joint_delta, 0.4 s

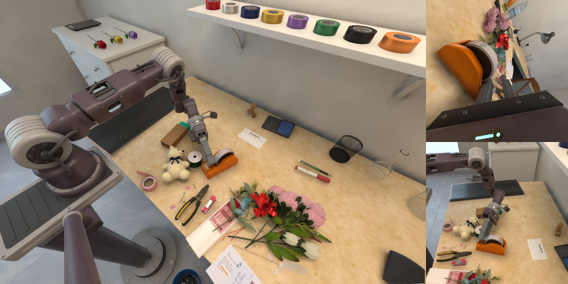R joints 3 79 18 94 -65 85 -81, 444 -169 76, -40 -82 -41, -32 -30 90, 24. Camera 169 -410 632, 49 41 -77, 65 -76 0

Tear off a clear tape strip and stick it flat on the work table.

R502488499515501498502490
